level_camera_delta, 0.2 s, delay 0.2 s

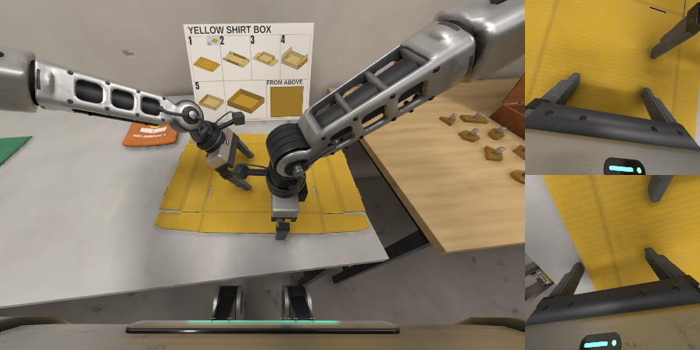R 41 386 196, 0 100 4, 1 -4 100, 110. L -42 382 326, 59 81 -1, -2 0 -100, 110. Base. Head 0 52. Camera 401, 0 78 62, 100 0 0

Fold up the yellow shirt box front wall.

R500502508500500500501 L499515499500500502501 B500500500 E500500
